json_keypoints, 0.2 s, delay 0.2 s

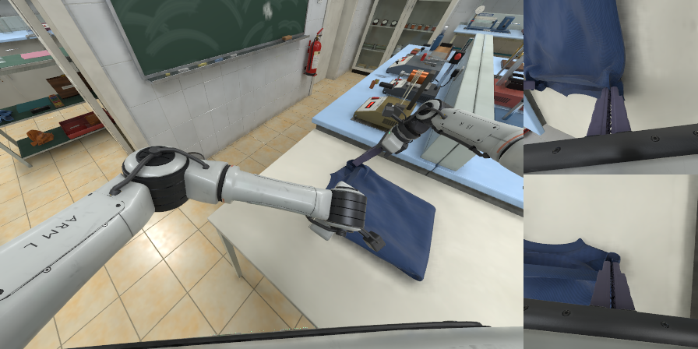R 625 -409 856, 24 34 -91, 71 -70 -7, 3. L 412 -216 859, 46 -26 -85, -61 60 -51, 3. Base. Head -3 48. Camera 149 -4 1333, 67 -4 -74, -5 -100 0
{"right": {"points": [595.8, -448.8, 965.8, 616.3, -400.4, 857.3, 632.9, -416.7, 855.7]}, "left": {"points": [356.9, -185.0, 960.8, 405.4, -208.8, 853.0, 419.4, -222.7, 864.8]}, "base": [0.0, 0.0, 0.000], "head": [-0.054, 0.837]}

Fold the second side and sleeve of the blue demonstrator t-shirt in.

{"right": {"points": [600.6, -437.8, 990.4, 618.8, -392.9, 880.0, 634.9, -408.8, 878.5]}, "left": {"points": [368.8, -181.0, 983.7, 413.2, -207.2, 874.8, 426.6, -220.2, 885.5]}}
